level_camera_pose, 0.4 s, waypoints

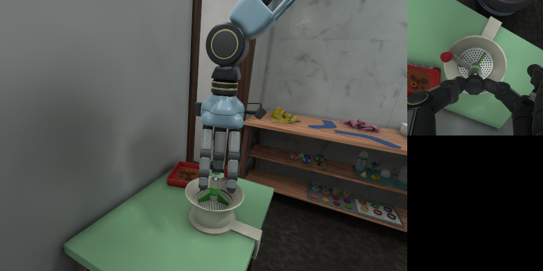R 52 243 487, 1 100 1, -7 1 -100, 25, tips 0 -26 174, 30 95 177, 0 22 177, -30 95 176. Base. Camera 1216, 2 33 94, 100 -6 0
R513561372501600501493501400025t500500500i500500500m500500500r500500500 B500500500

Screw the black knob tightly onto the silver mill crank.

R513563371501600501493501400010t500527488m500457477
